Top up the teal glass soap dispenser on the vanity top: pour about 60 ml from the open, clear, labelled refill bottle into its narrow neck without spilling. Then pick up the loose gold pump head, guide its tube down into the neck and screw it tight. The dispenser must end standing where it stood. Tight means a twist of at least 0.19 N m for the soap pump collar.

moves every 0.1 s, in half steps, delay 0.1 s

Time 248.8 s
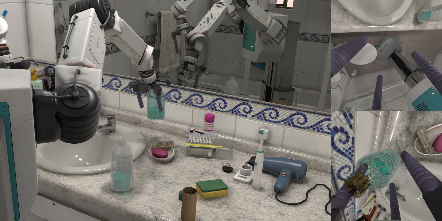C519 R491630640519591538558521421089e450529532 L379607556527595486592470474116e323512480

R481510536502472499500
R487528524502480499500
R492544513503488501500
R497558503
R499566498
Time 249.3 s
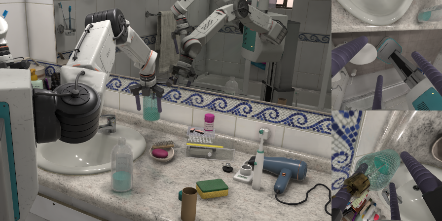C519 R487637651508591542577521440089e458539537 L379607556527595486592470474116e323512480

R499564496
R496556495
R496542495
R498528494
R500512494
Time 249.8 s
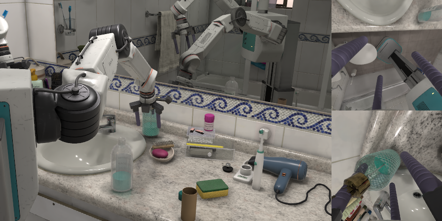C519 R487654652507591542577521440089e459549540 L379607556527595486592470474116e323512480

R501504496502500499517
hold
R498500494
hold
hold
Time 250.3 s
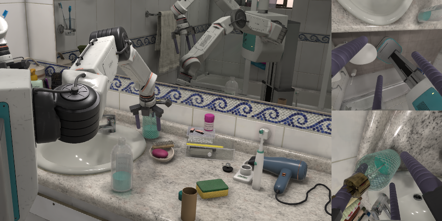C519 R487657652508590543577522440089e459551541 L379607556527595486592470474116e323512480

hold
hold
hold
hold
hold
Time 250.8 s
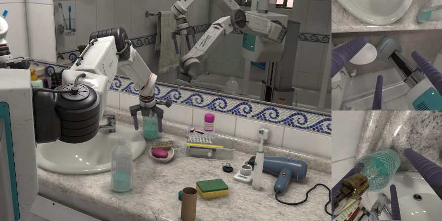C519 R487658651508590542577522440107e459551541 L379607556527595486592470474116e323512480

hold
hold
hold
R499494496
hold
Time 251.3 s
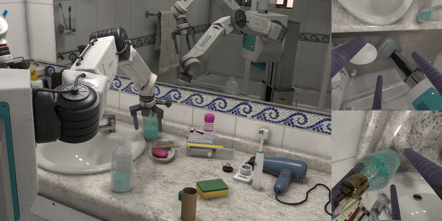C519 R487658651508590542577522440107e459551541 L379607556527595486592470474116e323512480

hold
hold
R499488492
R497478486
R495462480
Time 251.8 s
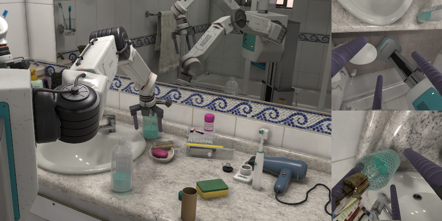C519 R487657651508590542577522440107e459550540 L379607556527595486592470474116e323512480

R495448474
R494434470
R492426465e484444480
R493424462e481444475
R492426465e486448473
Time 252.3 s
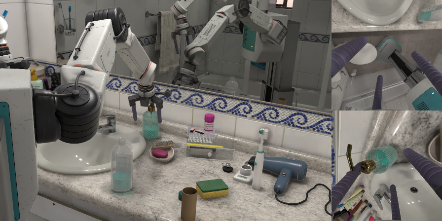C519 R486643645508590543577522440107e457534535 L379607556527595485592470474116e323512480

R493434469e489456476
R494444472
R497460480
R497474486
R497486492
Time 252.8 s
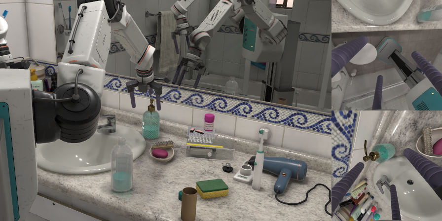C519 R485627637508590543577522440107e455521527 L379607556527595486592470474116e323512480

hold
hold
hold
hold
hold
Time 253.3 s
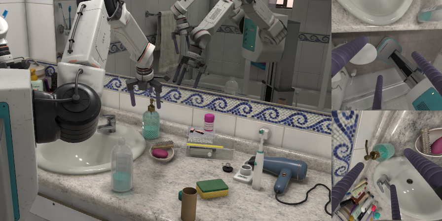C519 R485626637508590542577522440107e455520526 L379607556527595485592470474116e323512480

hold
hold
hold
hold
hold
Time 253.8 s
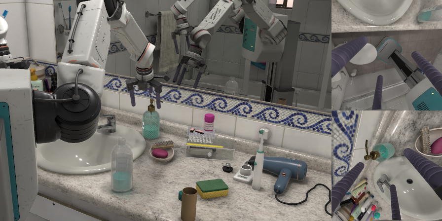C519 R485626637508590542577522440107e454520526 L379607556527595486592470474116e323512480

hold
hold
hold
hold
hold
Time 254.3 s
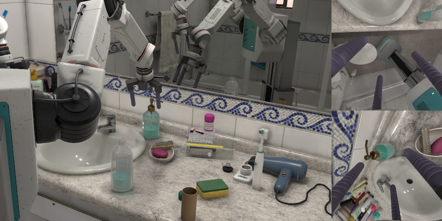C519 R485626637508590542577522440107e454520526 L379607556527595486592470474116e323512480

done
